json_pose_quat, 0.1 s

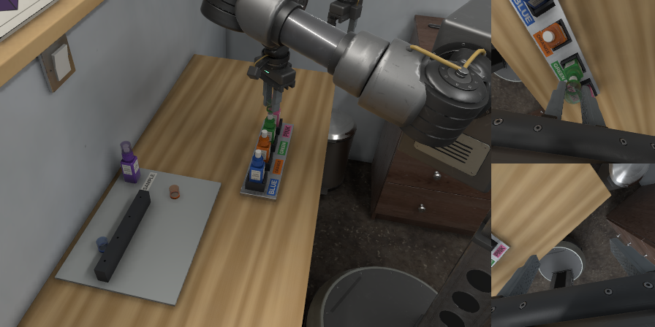R 541 -265 204, 0 0 -100, 0 -100 0, 110. L 505 100 158, 0 0 -100, 98 -17 0, 24. Base. Camera -69 847 815, 48 -55 -68, -73 -68 3
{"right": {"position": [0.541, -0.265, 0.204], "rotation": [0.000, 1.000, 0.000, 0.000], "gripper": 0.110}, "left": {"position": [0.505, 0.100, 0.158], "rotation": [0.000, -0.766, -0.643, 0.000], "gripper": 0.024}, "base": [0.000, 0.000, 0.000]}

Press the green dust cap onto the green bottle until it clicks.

{"left": {"position": [0.506, 0.101, 0.155], "rotation": [-0.001, -0.766, -0.643, 0.000], "gripper": 0.014}, "base": [0.000, 0.000, -0.001]}
